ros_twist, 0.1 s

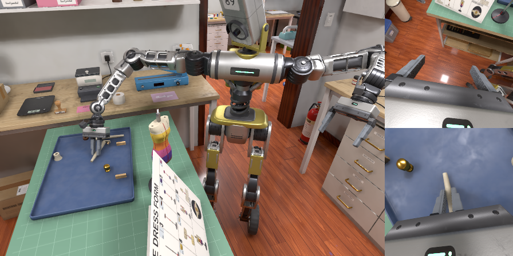R 342 -631 23, 50 5 -87, 10 -100 0, 14. L 369 322 284, 50 -42 -76, -77 -62 -16, 110. Base. Camera 1099 -2 751, -81 -18 -56, -22 98 0

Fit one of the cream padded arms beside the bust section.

right_twist: {linear: {x: -0.007, y: 0.010, z: 0.170}, angular: {x: 0.00, y: 0.00, z: 0.00}}
right_gripper: {position: 0.010}
left_twist: {linear: {x: 0.000, y: 0.000, z: 0.000}, angular: {x: 0.00, y: 0.00, z: 0.00}}
left_gripper: {position: 0.110}
cmd_vel: {linear: {x: 0.000, y: 0.000}, angular: {z: 0.00}}
